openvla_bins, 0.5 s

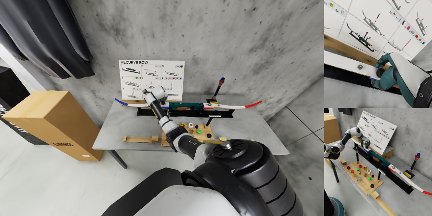R -13 -43 888, 0 68 74, 21 -72 66, 40, tips 15 20 125, 24 74 125, 7 76 126, -10 40 66, -21 39 59. Base. Head -34 47. Camera 756, 0 -68 -73

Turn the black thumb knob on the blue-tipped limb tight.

151 115 139 128 121 122 105 128 127 128 128 127 128 128 127 127 128 128 128 128 128 128 128 128 128 128 128
